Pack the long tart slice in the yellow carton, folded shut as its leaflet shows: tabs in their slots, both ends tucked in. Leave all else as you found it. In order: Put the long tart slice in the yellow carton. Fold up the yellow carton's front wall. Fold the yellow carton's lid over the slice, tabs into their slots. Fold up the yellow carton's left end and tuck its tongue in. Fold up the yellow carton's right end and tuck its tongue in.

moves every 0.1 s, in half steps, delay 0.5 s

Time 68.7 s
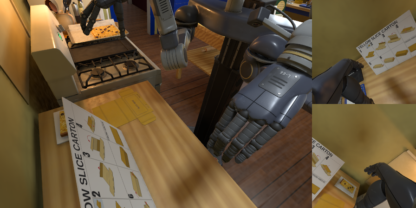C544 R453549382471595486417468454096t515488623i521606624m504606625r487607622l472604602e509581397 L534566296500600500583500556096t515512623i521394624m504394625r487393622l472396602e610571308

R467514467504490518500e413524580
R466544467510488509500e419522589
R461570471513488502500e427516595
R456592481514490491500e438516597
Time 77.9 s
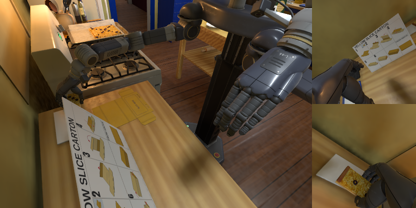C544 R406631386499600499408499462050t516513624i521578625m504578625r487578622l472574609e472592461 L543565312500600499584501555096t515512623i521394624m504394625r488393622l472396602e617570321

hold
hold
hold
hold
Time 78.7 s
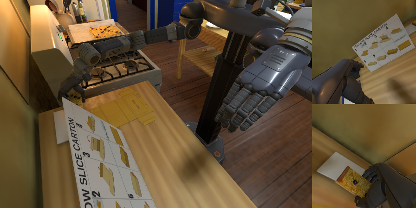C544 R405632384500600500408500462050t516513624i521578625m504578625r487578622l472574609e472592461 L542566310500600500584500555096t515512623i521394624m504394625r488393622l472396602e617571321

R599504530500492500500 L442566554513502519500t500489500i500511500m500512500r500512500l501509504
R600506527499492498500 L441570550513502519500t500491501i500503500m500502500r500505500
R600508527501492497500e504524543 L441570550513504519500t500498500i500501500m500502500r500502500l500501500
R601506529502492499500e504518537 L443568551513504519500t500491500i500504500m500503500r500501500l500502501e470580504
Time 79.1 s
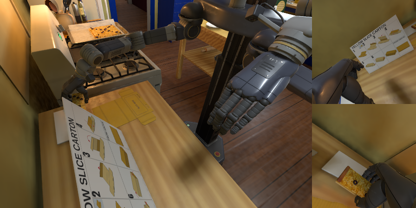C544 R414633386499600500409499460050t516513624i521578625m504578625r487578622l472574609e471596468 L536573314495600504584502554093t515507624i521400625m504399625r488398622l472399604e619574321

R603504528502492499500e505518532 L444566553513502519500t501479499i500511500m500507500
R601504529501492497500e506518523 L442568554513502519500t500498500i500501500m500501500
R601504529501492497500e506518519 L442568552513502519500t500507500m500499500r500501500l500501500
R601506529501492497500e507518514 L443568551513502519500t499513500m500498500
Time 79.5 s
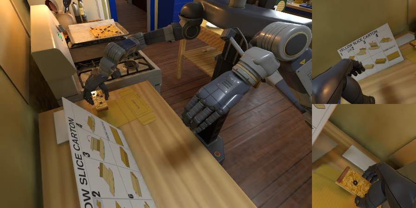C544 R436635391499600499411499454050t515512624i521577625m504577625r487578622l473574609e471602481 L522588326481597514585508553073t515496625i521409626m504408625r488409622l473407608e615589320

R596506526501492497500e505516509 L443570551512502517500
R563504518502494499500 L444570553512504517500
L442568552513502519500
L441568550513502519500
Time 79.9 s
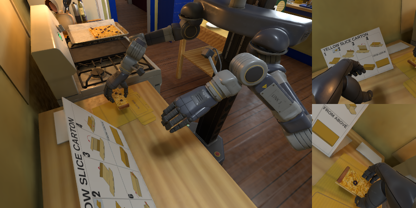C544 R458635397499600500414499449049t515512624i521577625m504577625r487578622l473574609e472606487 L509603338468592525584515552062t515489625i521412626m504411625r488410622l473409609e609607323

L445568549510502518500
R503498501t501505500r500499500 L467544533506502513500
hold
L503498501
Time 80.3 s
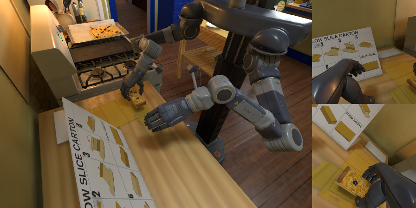C544 R471636401499600500416499446049t515513624i521577625m504577625r487577622l473574609e473609488 L495618350457583534583521552070t515496625i521411626m504410625r488410622l473412610e604624331

hold
hold
hold
hold
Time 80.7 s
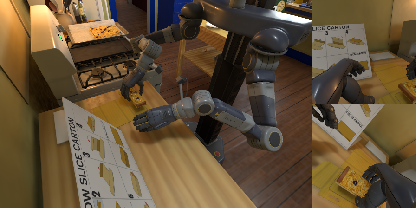C544 R471636401500600500416500446049t515513624i521577625m504577625r487577622l473574609e473608488 L487628357451577540581525552070t515496625i521411626m504410625r488410622l473412610e602634339

R502498499 L503498501
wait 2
R501500502 L503498501
hold
R501510502
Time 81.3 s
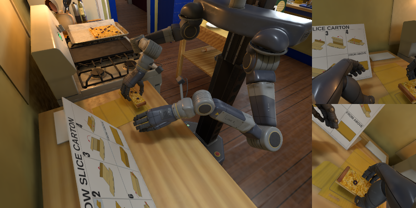C544 R471636401500600500416500446049t516513624i521577625m504577625r487577622l473574609e473608488 L487628357451577540581525552070t515496625i521411626m504410625r488410622l473412610e602634339

R503532501
R504544501
R503534501
R501524502
R501520504e504506507
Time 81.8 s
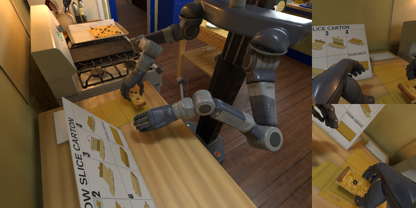C544 R471637400500600500416500446049t516513624i521577625m504577625r487577622l473574609e473609488 L487628357451577540581525552070t515496625i521411626m504410625r488410622l473412610e602634339

R503514501e502502506
hold
Rt500502500i500499500m500499500
R501498502t500501500i500499500m500499500
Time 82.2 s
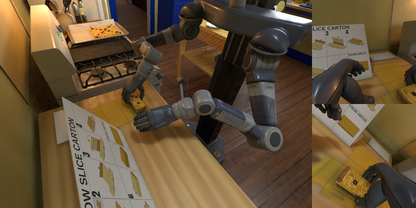C544 R471645400500600500416500446049t516513624i521577625m504577625r487577622l473574609e475614489 L487628357451577540581525552070t515496625i521411626m504410625r488410622l473412610e602634339

Rt500499500i500501500m500501500r500502500l500502500
Rt500497500i500503500m500503500r500503500l500503500
Rt500496500i500505500m500505500r500505500l500505500
Rt500493500i500508500m500509500r500509500l500510500
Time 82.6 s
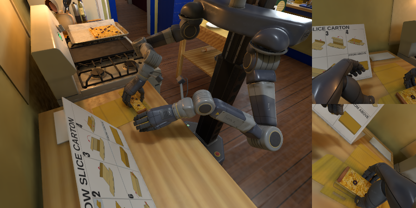C544 R472648400500600500416500446049t516513624i521577625m504577626r487577622l473574609e476614490 L487628357451577540581525552070t515496625i521411626m504410625r488410622l473412610e602633339

Rt500492500i500510500m500511500r500511500l500514500
Rt500495500i500508500
hold
Rl500503499
hold
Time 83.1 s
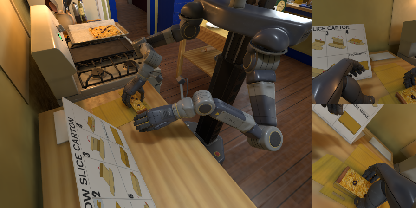C544 R471648401500600500416500446059t516508624i521582625m504582626r487582622l473579609e476614490 L487628357451577540581525552070t515496625i521411626m504410625r488410622l473412610e602633339

hold
R503478501
R497456499 L498502507
R483450493501500497500 L483520531
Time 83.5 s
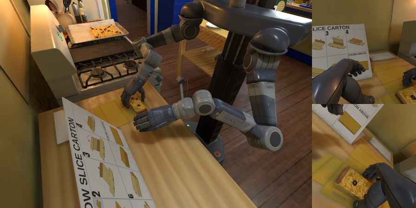C544 R471648401500600500416500446072t516503624i521590625m504590626r487590622l473590609e476614490 L487628357451577540581525552070t515496625i521411626m504410625r488410622l473412610e602633339

R466456486504500492500 L466540556e467520520
R448462478505500490500 L462546562e466522524
R441468476505500490500 L469544551e473522526
R463480483504500494500 L482544534e488522525
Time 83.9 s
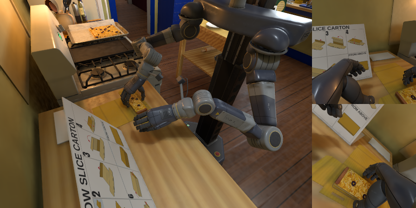C544 R471643400500600500416500446072t516503624i521590625m504590626r487590622l472593608e475612489 L487628357451577540581525552070t515496625i521411626m504410625r488410622l473412610e602634339

L492542520e497520522
L497530510e501514516
L501522504e504508511
R501498502 L503520501e505506509
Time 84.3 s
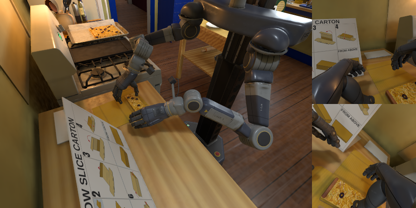C544 R461635396507600504416508446072t516503624i521590625m504590626r487590622l472593608e472605483 L479637369451577540582525552070t515496625i521411626m504410625r488410622l473412610e596638344

L500518500e504504507
Le501504504
L499514504
Lt495501500
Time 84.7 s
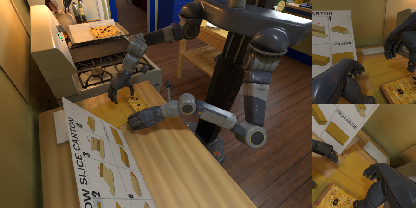C544 R459634395507600505416509446072t516503624i521590625m504590626r487590622l472593608e471604482 L478645372451577540581525552070t515496625i521411626m504410625r488410622l473412610e596642348

hold
Lt493502499
hold
R499500503 Lt492503499
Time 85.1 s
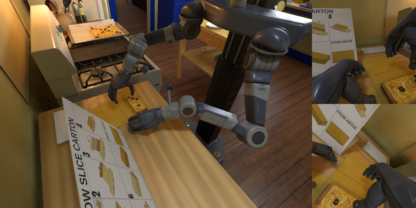C544 R460633395507600505416509446072t516503624i521590625m504590626r487590622l472593608e471604482 L478646371451577540581525552069t519495625i521411626m504410625r488410622l473412610e597642348

L498510505498498501500t492503500
Lt491503500
Lt491503500
Lt491503499
Lt491503499
Ri500501500m500499500 Lt490503499
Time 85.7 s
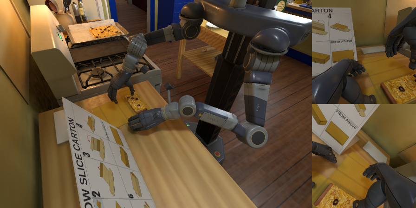C544 R459633395507600505416509446072t516503624i521590625m504590626r487590622l472593608e471604482 L478646371451577540581524553069t518495624i521411626m504410625r488410622l473412610e597642348

Rt499496500i498505500m500487497r500493499l500498501
Rt499491500i496510500m501465482r501471490l502480503
Rt500487499i495512499m501459463r502453467l506455491 Lt490504499
Rt500488498i496510498m502468454r502459452l507448465
Rm501486467r502479457l503468451 Lt489504499
Rt500497499l501491462
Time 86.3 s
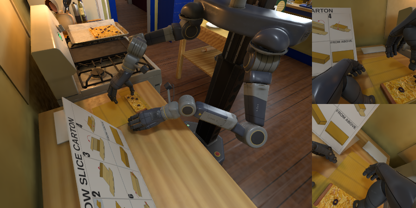C544 R459634395507600505416509446072t515503624i521591625m504587625r487589622l472592608e471604482 L478646371451577540581524553069t516495624i521411626m504410625r488410622l473412610e597642348

Rm500499495l500501485
Rr500501497l500501496
Rm500500499r500500498l501500498
Rl500501497 Lt489505499
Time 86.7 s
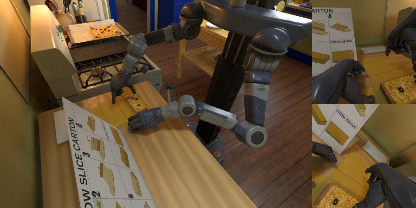C544 R459633395507600505416509446071t515489623i515605624m506544579r490540576l479537578e471604482 L478646371451577540581524553069t516495624i521411626m504410625r488410622l473412609e596642348

hold
hold
Lt488505499
hold
hold
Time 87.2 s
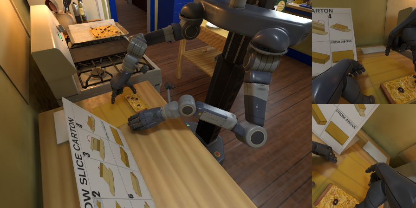C544 R459633395507600505416509446071t515488623i515605624m506543574r490540566l478539560e471604482 L478646371451577540581524553069t516495625i521411626m504410625r488410622l473412609e596642348

Lt488506498
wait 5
Lt488506497
hold
R494502489t500514502i500486502
R485504467t500517499i500482497 Lt488506498
R479504450501500497500t500516496i500484495e498484456
R477504446t500512489i500487485e498480452
R476506449501500497500t501512485i501490486 Lt489506499
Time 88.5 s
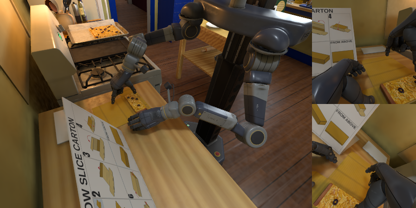C544 R459633395507600505416509446071t515488623i515605624m506543574r490540566l478539559e471604482 L478646372451577541581524553070t515495624i521411626m504410625r488410622l473411609e596642348

R476506449t500506491i500496493
R476504449500500500500t500505493i500498496
R478504448500500500500t500505498i500496500m500500499r500500499 Lt489505498
R478506448t500502497i500498497m500501500r500501500
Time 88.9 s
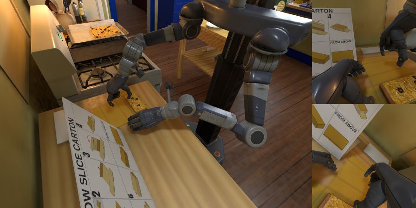C544 R455635386509599506416510446042t515507619i515584618m506543574r490540566l478539559e471601474 L478645372451577541581524553070t515496624i521411626m504410625r488410622l473411609e596642349

R476506449502500499500t500506499i501494498m500500499r500500499l501500499
R477510453501500497500t500499499i500501499m500500501r500500501l501500500 Lt489504499
R479520458i500502500 L500514500t489504499
R483534470 Lt489503499
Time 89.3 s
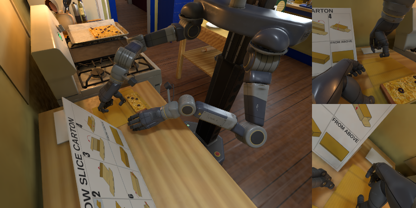C544 R449636375510599507417512446030t516516608i516578609m506543574r490540566l478539559e473599463 L478645371451577540581524553070t515496624i521411626m504410625r488410622l473411609e596642348

R490548484e510510486
R494550496
R498544501
R501536502
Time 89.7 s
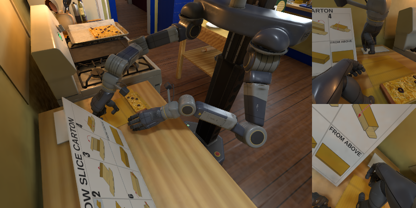C544 R444639364512599508417514446027t516518607i516576608m506543574r490540566l479539559e476597451 L478646372451577541581524553070t515495624i521411626m504410625r488410622l473411609e596642349

R503526501
R505516502
R509508508 Lt489503499
R512506511
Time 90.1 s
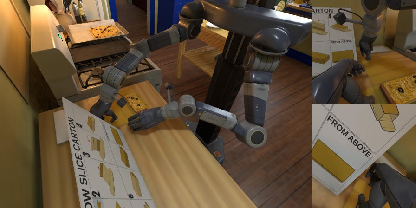C544 R443649362512599508417514446029t516517607i516577608m506543574r490540567l479539559e478600449 L478646372451577541581524553070t515495624i521411626m504410625r488410622l473410609e597642349

R512506511
R509504508505500496500
R506498506508500491500
R504492505508500487500i499498502
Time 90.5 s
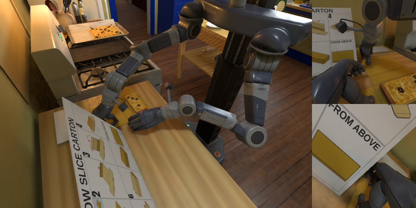C544 R443652362511599507417513446029t516517607i516577607m506543574r490540567l479539559e478602450 L478646372451577541581524553069t515495624i521411626m504410625r488410622l473410609e597642349

R503486503508500487500 Lt488503498
R503480503507500489500i500496500
R506478504506500492500i500495499
R508476506i501494499 Lt488502499
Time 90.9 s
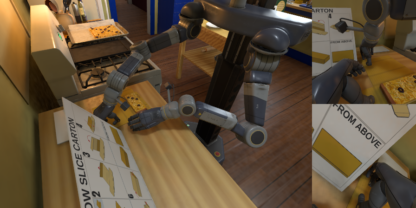C544 R445652363513599509417516446030t516517607i516580607m506543574r490540567l479539559e478602450 L478646371451577541581524553069t516495624i521411626m504410625r488410622l473410609e597642349

R509474508i501493498 Lt488501499
R511472509i501492498 Lt488500499
R516468509i501491498
R520468510i501490498 Lt488499499
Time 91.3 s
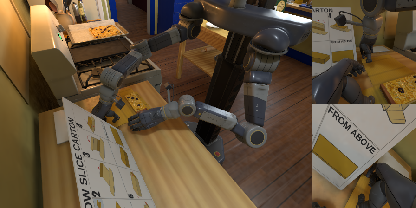C544 R445648363521597513419525447031t516517607i515581609m506543574r490540567l479539559e479598446 L478646372451577541581524553070t515496623i521411626m504410625r488410622l473410609e597642349

R524470513500500500500i501489497e490488514
R526472514499500503500i502488497
R530474515498498505500 Lt489498500
R530480515498498505500i502488498
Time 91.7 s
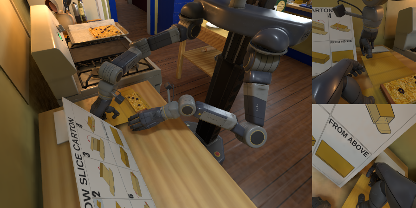C544 R446642364521597513419525448031t516517607i515582609m506543574r490540567l479539559e478596447 L478646372451577541581524553070t515496623i521411626m504410625r488410622l473410609e597642349

R529486516497498503500
R510492503499498503500i501489499 Lt489498499
R482498483 Lt489498499
R471500476
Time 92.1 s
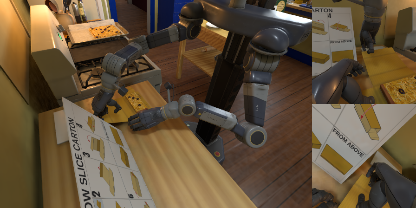C544 R449634367517598511417521447030t516517607i516580607m506543574r490540567l479539559e475594452 L478646372451577541581524553070t515496624i521411626m504410625r488410622l473410609e596642348

R480498486i499503501
Ri499507502
Ri499508502
hold
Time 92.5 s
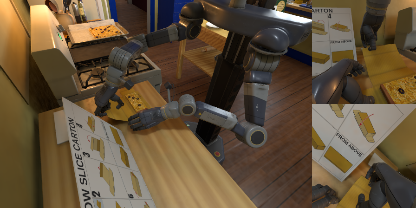C544 R449631366514599509417517447025t516517607i517570606m506543574r490540567l479539559e475593452 L478645372451577541581524553069t515495624i521411626m504410625r488410622l473410609e597642348

Rt501499501i500503502
Rt502495508i500508510m500501511r500499504l500499501 Lt489499499
Rt502486515i501518516m499512532r499502525l501498514
Rt498477515i502523514m498541547r496527550l499509538
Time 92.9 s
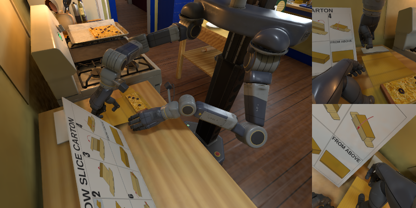C544 R447631364515598510417518446028t516517607i516575607m506543574r490540567l479539559e476592450 L478645372451577541581524553070t515495624i521411626m504410625r488410622l473410609e596642348

Rt498477508i504517507m498555539r497554550l495541547
Rt499486502m499545519r498564529l491562530
Rt500495499i503504499m500528503r501537508l494552507
Rt500497499m500513499r501517498l498527495
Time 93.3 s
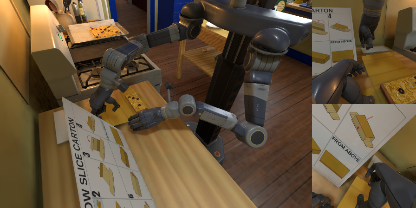C544 R447631364514598510417518446039t518511615i516586618m506544587r490538573l479538563e476592450 L478645372451577541581524553070t515495624i521411626m504410625r488410622l473410609e596642348

Rr500508498l500510496
Rt499498500
Rl500504498 Lt490499500
Rt500502501i500499500m500499500r500499500l500501500
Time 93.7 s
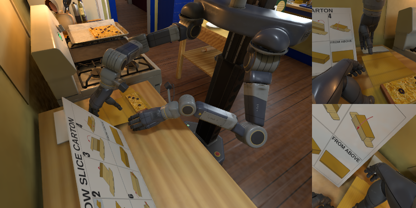C544 R447631364515598510417518446096t516490623i520604625m504599626r487599623l472592608e476592450 L478645372451577541581524553070t515495624i521411626m504410625r488410622l473410609e596642348

R489502506499502498500t500515501i500491500m500490500r500490500l500493504
R475506513501502496500t500517501i500489500m500487500r500487500
R464510519502502495500m500487500r500488500 Lt490500499
R463510521504502494500t500511500i500491499m500488500r500487500l501493503
